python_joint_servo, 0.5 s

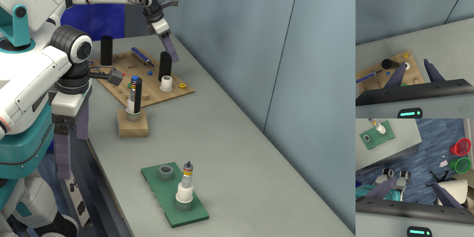R joints 142 62 -97 115 -50 113 -120, 300 -280 1152, 0 0 -100, 0 -100 0, 128. L joints 92 100 -85 103 -101 74 30, 420 600 963, 41 19 -89, 43 -91 1, 64. Torso joints 329. Base. Camera 557 -1138 1864, -4 83 -56, 99 12 10
right.servo_j([2.475, 1.087, -1.697, 2.012, -0.869, 1.978, -2.093])
right.gripper.move(0.128)
left.servo_j([1.614, 1.742, -1.478, 1.802, -1.769, 1.292, 0.518])
left.gripper.move(0.064)
torso.move(0.329)
base.move(0.000, 0.000, 0.000)

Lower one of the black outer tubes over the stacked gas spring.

right.servo_j([2.463, 1.091, -1.687, 2.017, -0.873, 1.979, -2.090])
left.servo_j([1.659, 1.747, -1.593, 1.386, -1.641, 1.166, 0.090])
torso.move(0.331)
